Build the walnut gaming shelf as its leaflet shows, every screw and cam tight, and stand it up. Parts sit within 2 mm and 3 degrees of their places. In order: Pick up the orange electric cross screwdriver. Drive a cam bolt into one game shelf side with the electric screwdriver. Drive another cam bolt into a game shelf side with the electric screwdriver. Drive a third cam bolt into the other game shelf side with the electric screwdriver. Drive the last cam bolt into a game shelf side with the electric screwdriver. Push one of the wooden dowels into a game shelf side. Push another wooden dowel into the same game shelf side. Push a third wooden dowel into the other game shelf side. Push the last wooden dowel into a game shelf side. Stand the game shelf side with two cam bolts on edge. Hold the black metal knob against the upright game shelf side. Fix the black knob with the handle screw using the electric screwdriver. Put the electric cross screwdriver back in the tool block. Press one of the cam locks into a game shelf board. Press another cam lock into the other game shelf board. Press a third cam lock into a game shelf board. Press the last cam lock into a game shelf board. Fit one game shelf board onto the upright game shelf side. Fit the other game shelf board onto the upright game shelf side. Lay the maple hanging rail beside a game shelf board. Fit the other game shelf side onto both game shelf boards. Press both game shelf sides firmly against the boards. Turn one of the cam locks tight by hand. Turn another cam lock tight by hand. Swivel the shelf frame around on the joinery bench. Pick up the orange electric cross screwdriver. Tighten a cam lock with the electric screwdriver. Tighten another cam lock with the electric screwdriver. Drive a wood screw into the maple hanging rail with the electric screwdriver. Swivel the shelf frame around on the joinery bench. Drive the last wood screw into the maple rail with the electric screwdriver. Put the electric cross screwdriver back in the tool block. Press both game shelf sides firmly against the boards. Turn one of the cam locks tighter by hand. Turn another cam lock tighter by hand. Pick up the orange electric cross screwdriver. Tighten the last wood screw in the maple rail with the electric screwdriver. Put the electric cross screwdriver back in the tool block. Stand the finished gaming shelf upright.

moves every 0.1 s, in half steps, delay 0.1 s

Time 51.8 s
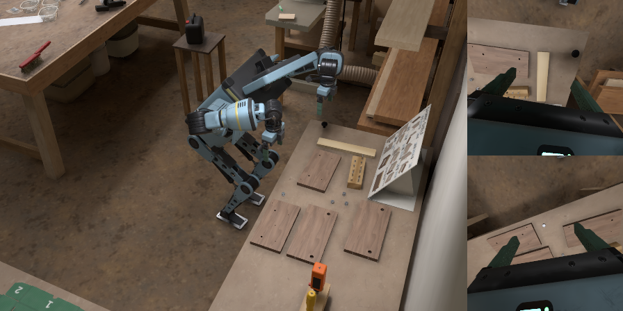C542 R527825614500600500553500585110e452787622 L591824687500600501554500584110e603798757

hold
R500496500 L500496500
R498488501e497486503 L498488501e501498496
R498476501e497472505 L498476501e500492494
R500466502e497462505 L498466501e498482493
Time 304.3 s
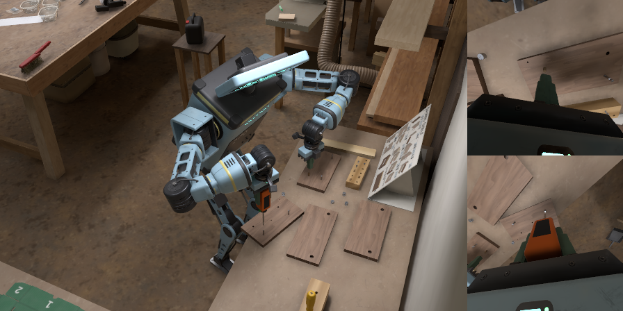C542 R513823545500600501418500443042e442783520 L568861626500600500582500557000e614791687

hold
hold
L498500500
hold
hold
L500500500
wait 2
B496499500
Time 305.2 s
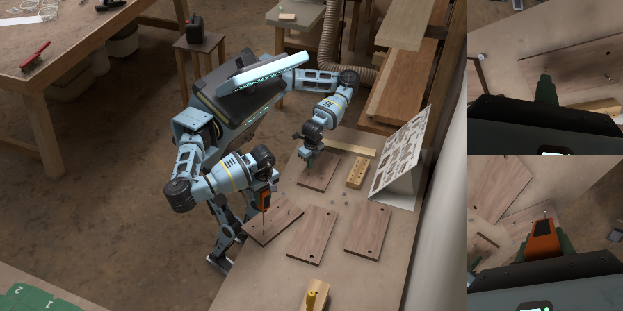C542 R513823545500600501418500443042e442783520 L568861626500600500582500557000e614791686

B485496500
B473494501
B470493501
B478495500
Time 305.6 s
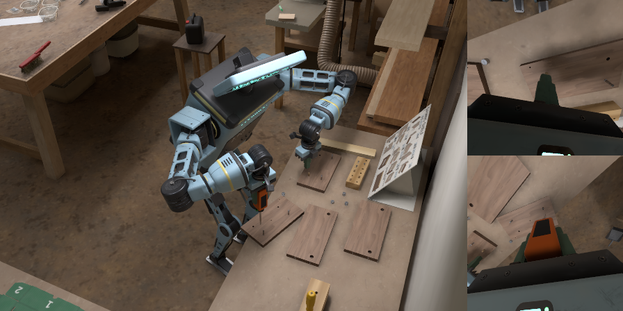C542 R508823547499600501418500443042e437783522 L563861628500600500582500557000e609791689

hold
hold
hold
hold
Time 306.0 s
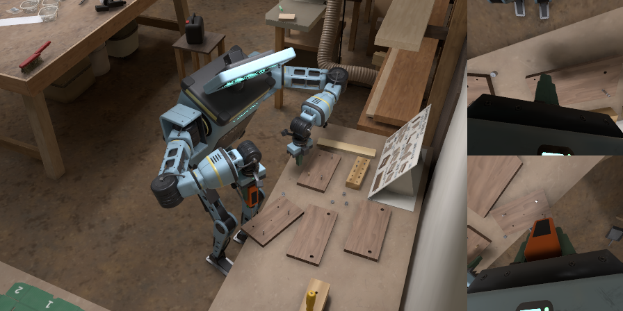C542 R503823550499600501418500443042e432783525 L557861631500600500582500557000e604791692

hold
hold
hold
L528500495500500500522
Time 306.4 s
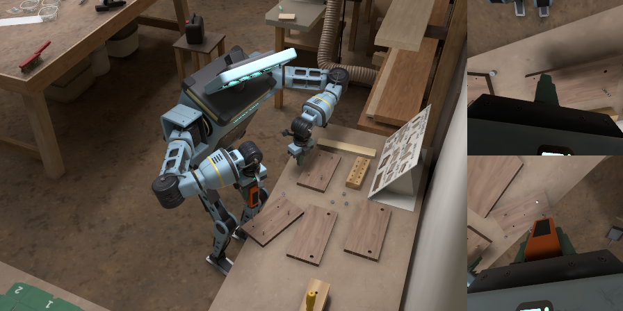C542 R502823550500600501418500443042e432783525 L557861631500600500582500557000e604791692

L557498487
L588496479
L612496474
L625498471e501492519
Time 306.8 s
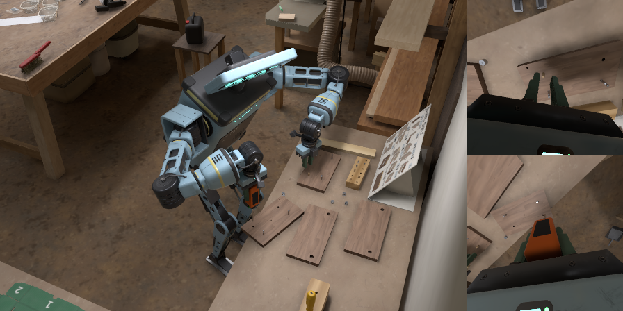C542 R502823550500600501418500443042e432783525 L572861628500600500582500557022e604790697

L625498471e500492506
L625496471e500496494
L622496473e499502487
L618494472e498502477
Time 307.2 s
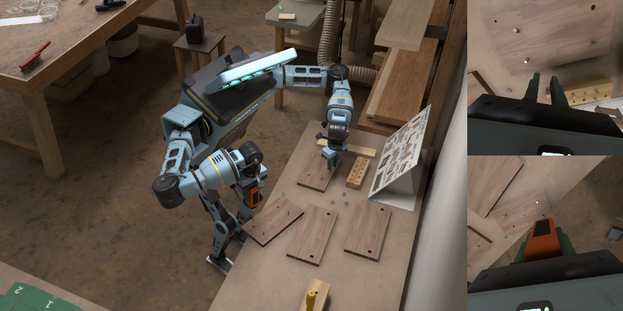C542 R502823550500600501418500443042e432783525 L599860621500600500582500557022e604789696

L610498474e496504466
L581498479
L550498488
L522500493
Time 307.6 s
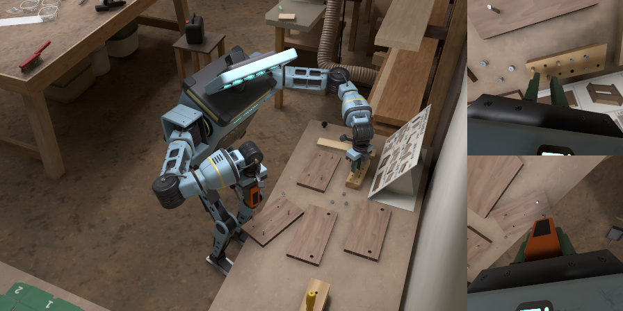C542 R503823550500600501418500443042e432783525 L620860616499600501582500557022e603790690

L507500498
L500500500
hold
hold
hold
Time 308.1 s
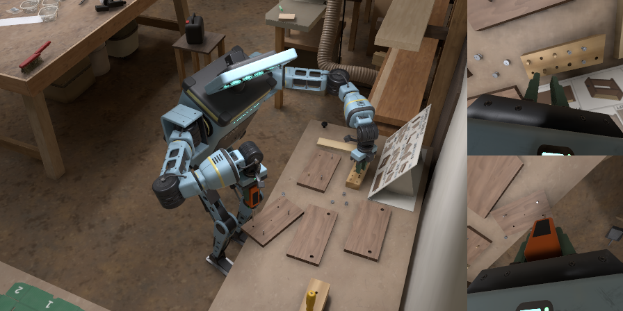C542 R503823550500600501418500443042e432783525 L622860616500600500582500557022e603790690

L500514500
L500530500
L498538500
L500536500
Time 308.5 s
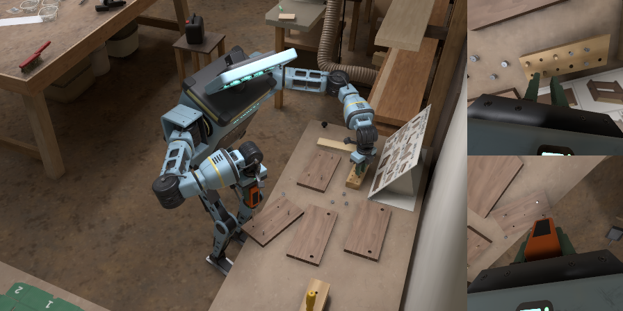C542 R503823550500600501418500443042e432783525 L622864616500600500582500557022e603792689

L500528500
L500518500
hold
hold
